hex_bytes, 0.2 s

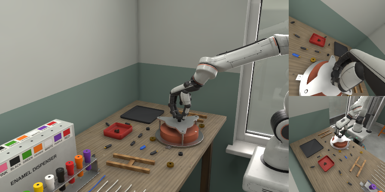R 167 530 1238, 0 100 0, -63 0 78, 24, tips 21 44 176, 34 90 178, 7 88 177, -14 61 79, -31 60 72. Base. Camera 648, 0 33 95, 100 1 0

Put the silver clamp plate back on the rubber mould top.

8057FA811800800800EF98008008007FF7F07FE80C80E80D800800800800800800800800800
